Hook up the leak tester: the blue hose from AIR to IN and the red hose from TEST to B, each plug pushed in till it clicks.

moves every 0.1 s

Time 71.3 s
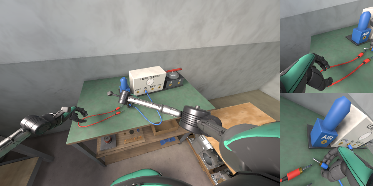C544 R483639359495600501530500595016t515532625i524563626m506562625r490540566l478539559e556583299 L419625323539591516536500407027t515474624i524433625m506432625r490460566l479461559e384572211

R499501500t500505500i500495500m500496500
Rt501505498i500497499m500498498r500501499
Rt501512496i499496498m499495498r500500497l501500498
Rt502517494i499493497m499493497
Rt502515494r500500497l501501497
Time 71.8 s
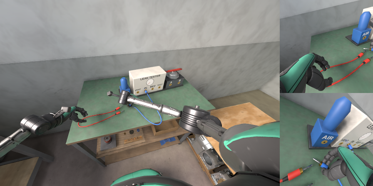C544 R482639359495600501530500596010t515535624i524560625m506560625r490540564l479539558e555583299 L419625323539591516537500407027t515474624i524433625m506432625r490460566l479461559e384572211

Rt502516495i499491498m500492497r500500497
Ri498491497r500500497l501500498
R500499500t501515495r500500497l500500498
R500490500500501500500r500500497l500500498
R500479500499502501500
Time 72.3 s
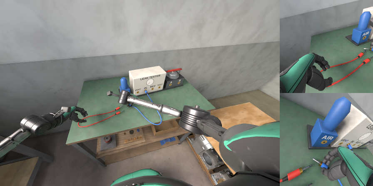C544 R482638359495600501530500595010t515535624i523560625m506559625r490540560l479540554e555583299 L419625322539591516537500407027t515474624i524433625m506432625r490460566l479461559e384572211

R500473501497507501500i499492497r500501497l500501498
R500473501495512502500
R499473502493515503500e487490508
R500476503492516503500r500501499l500501498
R500480503492516503500
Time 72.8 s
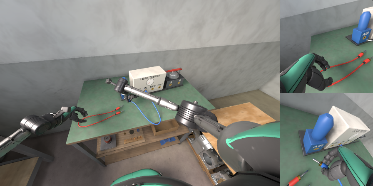C544 R482624360490599493549511586010t515535624i523559625m507560625r490541557l478541552e551579302 L419625322539591516537500407027t515474624i524433625m506432625r490460566l479461559e384572211

R500485501493516504500
R500490501494516504500r499502499
R501494502494517505500e490492504
R500498502494517505500e494490506
R500501502494516506500e496490506
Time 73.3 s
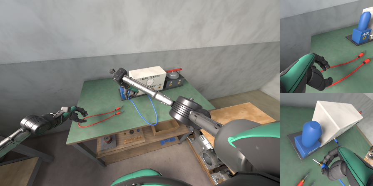C544 R482620361479597486571525566010t514535624i523559625m507560625r490543556l478542551e545575304 L419625323539591516537500407027t515474624i524433625m506432625r490460566l479461559e384572211

R501507501494516506500e498494504
R501510502495516506500e499495503
R501517501495516506500e499498501
R500519501496515507500e499502498
R500517501497512506500
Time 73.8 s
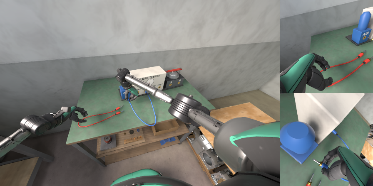C544 R481626361464592486583538540010t514535624i523559625m507560625r490543556l478542550e544573305 L419625323539591516537500407027t515474624i524433625m506432625r490460566l479461559e384572211

R500513500498509504500
R500507500
hold
R501500500500500500500
hold
hold
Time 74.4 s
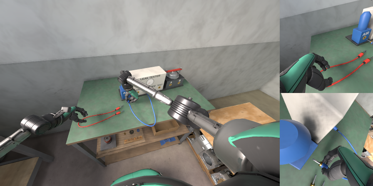C544 R481630361460591487585542533010t514535624i523559625m507560625r490543556l478542550e544575304 L419625323539591516537500407027t515474624i524433625m506432625r490460566l479461559e384572211

hold
R499498505499502500500
R498498509499504500500t503516494m499491496
R497498510
R497499508
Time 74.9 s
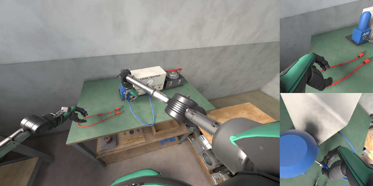C544 R480630364460591487586542529010t514535624i523559625m506560625r490543556l478542550e540573305 L419625323539591516537500407027t515474624i524433625m506432625r490460566l479461559e384572211

R497498508
R497498507
hold
hold
R500500500
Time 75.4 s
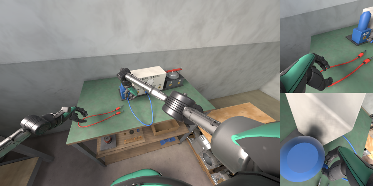C544 R479629367460591487586542529010t514535624i523559625m506560625r490543556l478542550e538570305 L419625323539591516537500407027t515474624i524433625m506432625r490460566l479461559e384572211

hold
Rt504520493i499492497m500490495l500500501
R500500501t505530486i498486494m499485492r500500501
R499499501t506533484i497484494m499483491
R498499502t506534483
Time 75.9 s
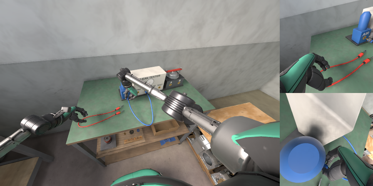C544 R479629367460591487586542529009t514535624i523559625m507559625r490543557l478542551e537570306 L419625323539591516537500407027t515474624i524433625m506432625r490460566l479461559e384572211

R498499502r500500499
R499499504500501500500t506533484i498484493m498482491
R500499505
R500500505
R498501506
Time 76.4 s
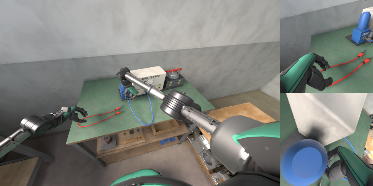C544 R479630369460591487586542528008t514535624i524558625m508559625r490543556l478542551e535569306 L419625323539591516537500407027t515474624i524433625m506432625r490460566l479461559e384572211

R497500506
R496499506
R497499506
R498499506
hold
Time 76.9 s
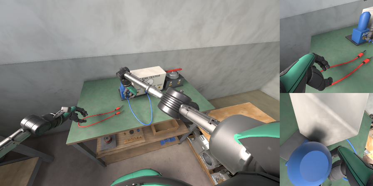C544 R478630370460591487586542528008t513535624i524558625m508559625r490543556l478542551e533567306 L419625323539591516537500407027t515474624i524433625m506432625r490460566l479461559e384572211

Rt508533484l501500499
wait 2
R498500504t504518494i498492497m498491496
R498500502t499500500i500499500m500499500l500500501
R498501501t500499500i500501500m500501500
R498501500t500499500i500502500m501501500
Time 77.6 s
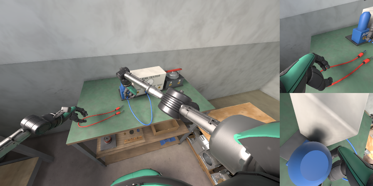C544 R478630370460591488586542528012t512533624i524560625m507561626r490543556l478542551e533567306 L419625323539591516537500407027t515474624i524433625m506432625r490460566l479461559e384572211

R499501499t501499500i500502500m500502500
R500501498t501498500i500502500m500502500
Rt501494500i500506500m500506500r500499504l501498502
R501500498t501495500m499505499l500499503
R502500496500499500500t501496500i499503500m499503500r500498507l501498505
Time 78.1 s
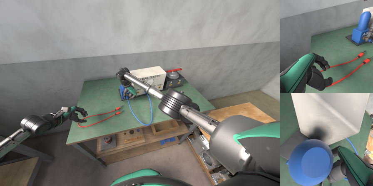C544 R478630369460591488586542529022t514529624i524566625m507566625r490542559l478540553e534568306 L419625323539591516537500407027t515474624i524433625m506432625r490460566l479461559e384572211

R503500493501499500500m499500500l500499503
R504500489501499500500t501499500r500500503l500500502
R505500486501498501500r500500502l500500502
R505499488501498501500r500500502
R504500491
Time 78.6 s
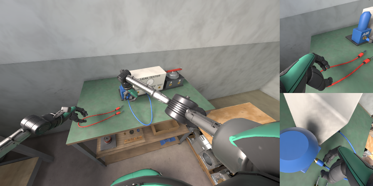C544 R480630364459591488585542532024t515527624i523566625m506567625r490541564l478540558e541574304 L419625323539591516536500407027t515474624i524433625m506432625r490460566l479461559e384572211

R502500495r500500502l501500501
Rl501500501
hold
Rl500500501
Rt506506501i498493500m498506500
Rt506513500i498487499
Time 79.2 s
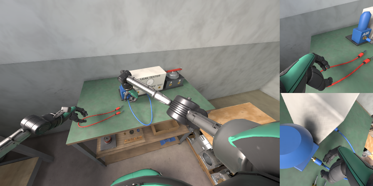C544 R481630363459591488585542532023t516528624i523565625m506568625r490541566l478539559e543575304 L419625323539591516537500407027t515474624i524433625m506432625r490460566l479461559e384572211

Ri498486498m498505500
Ri499489497
Ri499490497
Rt502505499i498484494
Rt502509498i498481492
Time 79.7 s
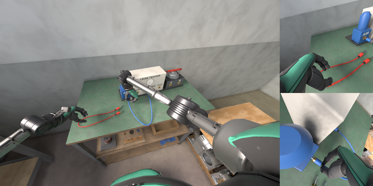C544 R481630363459591488585542532012t520536625i521555625m504573625r490541566l478539559e543575304 L419625323539591516537500407027t515474624i524433625m506432625r490460566l479461559e384572211

Rt503512497i499478489
Rt504517495i499478488
Rt505521493
Rt506525490i499478488
Rt506528488
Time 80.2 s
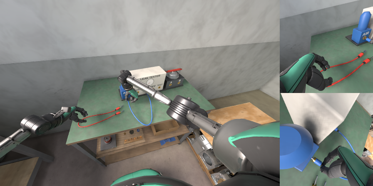C544 R481630363459591488585542532011t520536625i522553625m504573625r490541566l478539559e542575304 L419625323539591516537500407027t515474624i524433625m506432625r490460566l479461559e384572211

R499500500501500500500
hold
hold
R498499504
R497499509
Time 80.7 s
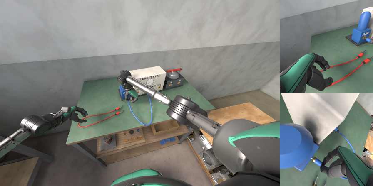C544 R480630363460591488585542532011t521537625i522553625m504573625r490541566l478539559e542575304 L419625323539591516537500407027t515474624i524433625m506432625r490460566l479461559e384572211

R495499512t500505498i498495497
R494498515t501508497i498492495
R494499517t502512496i498490494
R494499515t506516494i499485492
R494497516t509519493i500481490
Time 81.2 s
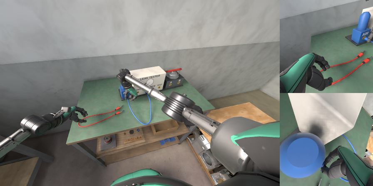C544 R478630368460591488585542532011t517537625i518555624m504573625r490541566l478539559e537571305 L419625323539591516537500407027t515474624i524433625m506432625r490460566l479461559e384572211

R495499512t511522491i501481491
hold
R496498510t506506499i501492498
Rt508508498i501487497
Rt510511497
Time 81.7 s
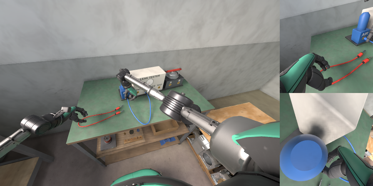C544 R478631369460591488585542531013t518536625i522556626m504573625r490541566l478539559e535570306 L419624323539591516537501407027t515474624i524433625m506432625r490460566l479461559e384572212

R496499509t512516495i499484495
R498499502t515520492i495478489
R501500496t519524490
R501500495
R501500496
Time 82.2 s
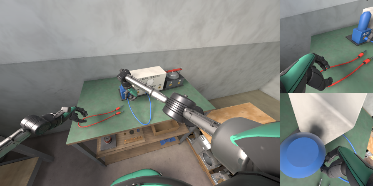C544 R479631367459591489585542532012t522538625i526557626m504573625r490541566l478539559e538572305 L419625323539591515536500407027t515474624i524433625m506432625r490460566l479461559e384572211

R501500498
hold
hold
hold
R502498502t488489499i500511500m502492500 L509492506500499499500
R502497502t486483499i499518500m502495500 L519482512501498497500
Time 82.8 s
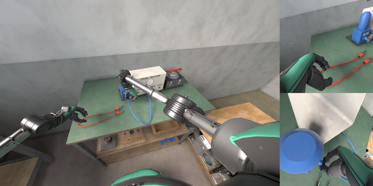C544 R479631366459591489585542532009t525539624i524555625m504571625r490541566l478539559e539573305 L420624323540590516537500407027t515474624i524433625m506432625r490460566l479461559e385572212

R503497502t484481498i499520499m502497500 L527474517502497496500
R503497500t495490500i499512500 L532470519502497496500
R503496499t502499501i500500501e505498503 L535468521502496496500
R504493498t504503501i500496501 L535468521502496495500
R507488497502501501500 L535467521502497495500
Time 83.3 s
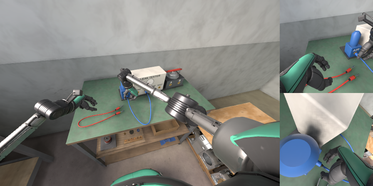C544 R480628366459591489585542532030t514524624i524570626m506568625r490541566l478539559e541572305 L437608334545586522543500410027t515474624i524433625m506432625r490460566l479461559e391580224

R511483493504502502500t501502500i500498500 L534467521502497495500
R515476490508500502500 L533468520502497496500
R518470488511498502500 L532470519502497496500
R515468492510492501500 L526476515502497497500
R510470498508485500500 L519483511502498498500
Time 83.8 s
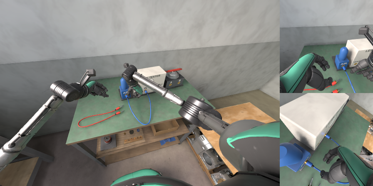C544 R487615363456590501582540541027t515526624i524568626m506568625r490541566l478539559e556576304 L453592345550582527548500412027t515474624i524433625m506432625r490460566l479461559e400584240

R507472502507482499500 L509491506
R506473503507482499500e521489504 L503497502500500499500
R506475503507482499500
R507477503507481500500
R508481502507481501500
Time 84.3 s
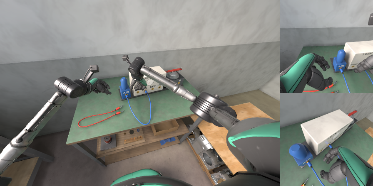C544 R491602364457590498564532570027t515526624i524568626m506568625r490541566l478539559e568571306 L456590346551581528548500412027t515474624i524433625m506432625r490460566l479461559e403584243

R508482503507482502500
R507484503507482502500
R507485503507482502500
R507487503507482503500
R507488503506482504500
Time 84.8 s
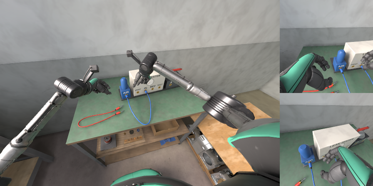C544 R495593366455589495535523591027t515526624i524568626m506568625r490541566l478539559e579569304 L456590346551581528548500412027t515474624i524433625m506432625r490460566l479461559e402584243

R507489503506482504500
R507490503506481504500e521493493
R507492503505481505500
R507493504505482505500
R507495504505482506500
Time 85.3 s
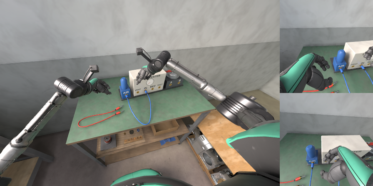C544 R498589367450586488501515599027t515526624i524568626m506568625r490541566l478539559e589566300 L456590346551581528548500412027t515474624i524433625m506432625r490460566l479461559e402584243

R508496504504482506500
R507498503504482506500
R507500504504482506500
R507503504503481506500
R507504504502481506500
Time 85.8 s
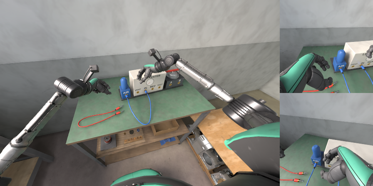C544 R502588369447581476467507594027t515526624i524568626m506568625r490541566l478539559e593566297 L456590346551581528548500412027t515474624i524433625m506432625r490460566l479461559e402584243

R506505504502482506500
R505505504502484506500
R504504503501487505500
R503502502501491504500
R502501500500495502500
